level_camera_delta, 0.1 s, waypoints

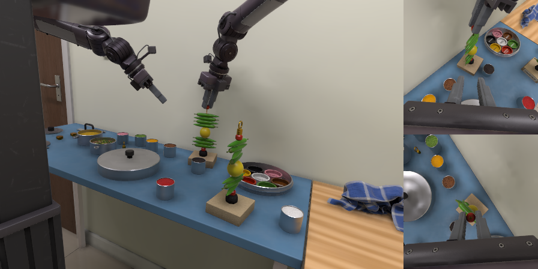R 32 134 897, -20 94 28, 81 0 58, 17. L -132 119 859, 67 72 17, 24 0 -97, 25. Base. Camera 1188, 2 27 96, 100 -7 0

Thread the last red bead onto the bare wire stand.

R500501500500499500497 L500500500500500500500 B500500500
